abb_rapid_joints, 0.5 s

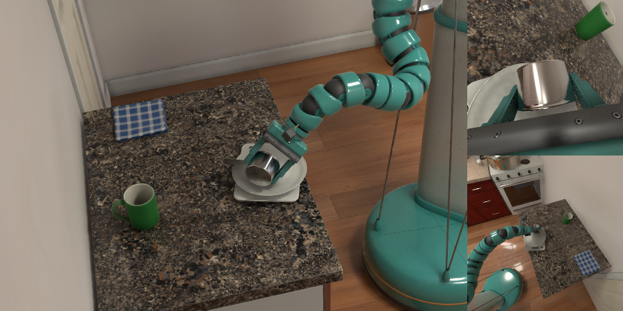R joints 11 6 -28 29 -63 -24 120, 692 -282 947, 64 -39 -66, 16 -77 61, 78. Torso joints 723. Camera 1805 508 2251, -58 -46 -67, -55 83 -9
MoveAbsJ [11.3,5.7,-28.3,29.2,-62.8,-23.9,120.1], vmax, fine, tool0;
g_MoveTo 77.6;
Set_torso [722.9];

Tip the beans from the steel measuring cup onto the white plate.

MoveAbsJ [8.6,3.1,-28.2,30.2,-59.6,-18.5,130.0], vmax, fine, tool0;
g_MoveTo 68.1;
Set_torso [724.1];
